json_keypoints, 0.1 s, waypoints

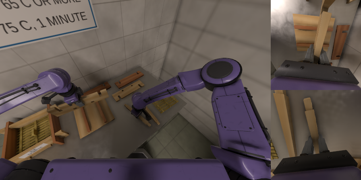R 386 -20 866, 0 0 -100, -75 66 0, 21. L 391 314 1041, 9 4 -100, 89 45 10, 18. Base. Head 0 52. Camera 126 0 1494, 62 0 -78, 0 -100 0
{"right": {"points": [386.0, -20.5, 985.7, 401.7, -33.9, 865.8, 370.9, -7.1, 865.7]}, "left": {"points": [379.7, 309.2, 1160.1, 407.3, 322.5, 1042.6, 373.7, 305.4, 1038.8]}, "base": [0.0, 0.0, 0.000], "head": [0.001, 0.902]}

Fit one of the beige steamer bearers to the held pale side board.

{"right": {"points": [386.0, -21.5, 1041.7, 394.0, -27.2, 921.7, 378.6, -13.8, 921.7]}, "left": {"points": [378.7, 308.5, 1161.6, 398.5, 317.6, 1043.2, 380.8, 308.6, 1041.2]}, "base": [0.1, 0.0, 0.000], "head": [-0.002, 0.897]}
